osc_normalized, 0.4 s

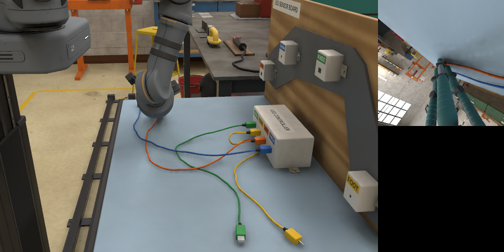R 320 231 23, -5 84 -54, 2 -54 -84, 22. Base. Camera 414 -881 460, 1 91 -40, 100 -1 0

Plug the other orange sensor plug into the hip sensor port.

[0.002, 0.002, -0.016, 0.000, 0.000, 0.000, 1.00, 0.000, 0.000, 0.000]
